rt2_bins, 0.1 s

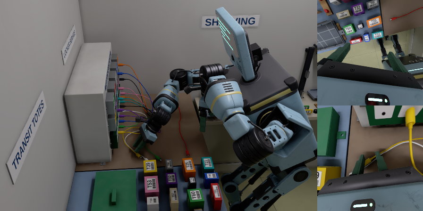R 646 9 46, 62 13 -78, 22 -98 0, 32. L 356 214 335, 0 -1 -100, -48 -88 0, 110. Base. Camera 626 1227 1056, -6 -84 -53, -100 8 -1

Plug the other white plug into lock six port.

0 127 129 129 128 129 142 181 128 128 128 128 128 128 0 128 128 128
